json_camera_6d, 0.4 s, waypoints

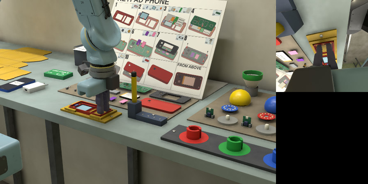R -89 40 1077, 2 94 34, -59 29 -76, 11. Base. Camera 421, -2 -94 -34
{"arm": {"position": [-0.089, 0.040, 1.077], "rotation": [0.808, 0.187, -0.559, -0.589, 0.286, -0.756], "gripper": 0.011}, "base": [0.000, 0.000, 0.000]}

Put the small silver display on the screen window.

{"arm": {"position": [-0.093, 0.010, 1.096], "rotation": [0.807, 0.187, -0.560, -0.590, 0.286, -0.755], "gripper": 0.011}, "base": [0.000, 0.000, 0.000]}
